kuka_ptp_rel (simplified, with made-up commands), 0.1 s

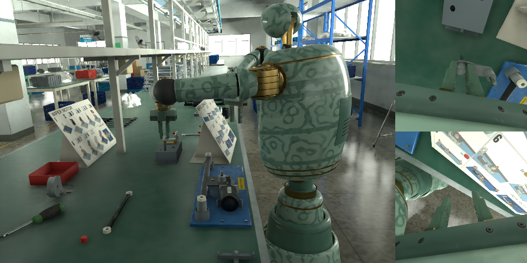R joints 115 31 -110 129 120 -85 45, 346 -97 179, 0 2 -100, 96 -27 -1, 41. L joints 94 37 -91 88 118 -103 23, 543 202 149, 2 0 -100, -87 -49 -2, 17. Torso joints 319. Base. Camera -345 1198 500, 56 -79 -25, -82 -57 -4

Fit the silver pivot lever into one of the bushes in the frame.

R: PTP_REL {A1 -0.09, A2 0.10, A3 -0.01, A4 -0.13, A5 0.00, A6 -0.01, A7 -0.21}
L: PTP_REL {A1 -0.01, A2 0.86, A3 -0.06, A4 1.16, A5 -0.05, A6 0.00, A7 0.30}
L: GRIP(0.0)
